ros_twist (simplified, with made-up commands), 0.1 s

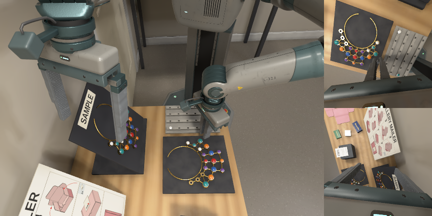R 808 -30 352, 25 0 -97, 0 -100 0, 128. L 552 164 42, -1 0 -100, -65 -76 1, 11. Base. Camera 961 211 697, -55 -28 -79, -40 91 -5

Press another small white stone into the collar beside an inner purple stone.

right_twist: {linear: {x: 0.000, y: 0.000, z: 0.000}, angular: {x: 0.00, y: 0.00, z: 0.00}}
right_gripper: {position: 0.128}
left_twist: {linear: {x: 0.225, y: 0.046, z: -0.006}, angular: {x: 0.00, y: -0.03, z: 0.00}}
left_gripper: {position: 0.000}
cmd_vel: {linear: {x: 0.000, y: 0.000}, angular: {z: 0.00}}
